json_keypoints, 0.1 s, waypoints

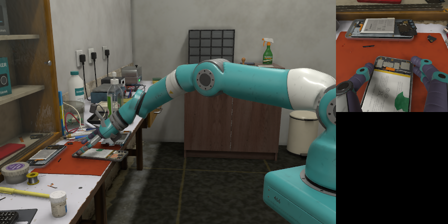R 517 -519 23, 76 -27 -60, -35 -94 -2, 62, tips 0 -37 122, 10 37 123, -10 41 123. Camera 592 433 369, -34 -91 -25, -94 35 -1
{"arm": {"points": [426.4, -486.9, 94.9, 531.4, -480.5, 24.2, 503.1, -557.2, 22.5], "thumb": [0.0, -37.3, 122.3], "index": [9.7, 36.6, 123.1], "middle": [-9.7, 41.1, 122.9]}}

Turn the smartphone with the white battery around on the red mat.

{"arm": {"points": [432.8, -481.8, 93.8, 537.2, -471.2, 23.3, 513.2, -547.2, 21.4], "index": [9.7, 36.7, 123.1], "middle": [-9.7, 35.2, 123.2]}}
